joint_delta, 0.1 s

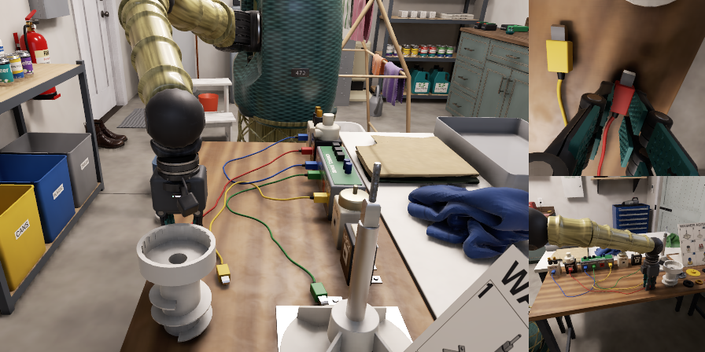R joints 108 26 41 55 -50 -69 18, 986 -338 829, 0 0 -100, -6 -100 0, 18. Torso joints 540. Base. Camera 1578 -277 1242, -90 11 -42, 11 99 2

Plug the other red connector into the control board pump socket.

R523509515527483483488483 B500500500
